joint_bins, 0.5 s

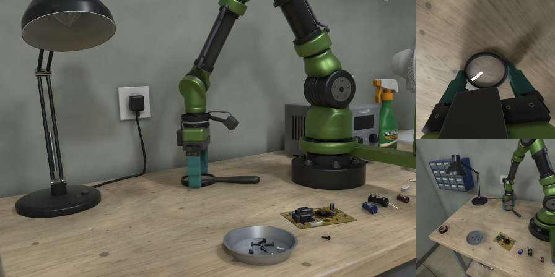R joints 10 23 -26 131 12 35 -20, 257 -169 16, 0 0 -100, -65 -76 0, 82. Camera 721 656 267, -51 -85 -17, -85 52 -3

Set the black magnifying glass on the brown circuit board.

118 112 117 126 108 147 136 195
